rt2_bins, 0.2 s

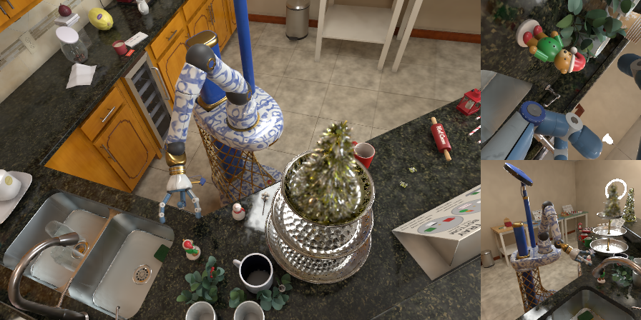R 333 -498 139, 72 -49 -50, 41 -29 87, 96, tips 0 26 97, 61 35 147, -62 35 147. Base. Camera 896 -551 1110, -51 30 -81, 63 76 -12

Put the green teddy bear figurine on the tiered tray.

0 132 126 113 128 128 128 83 128 128 129 128 128 128 128 128 128 128 128 128
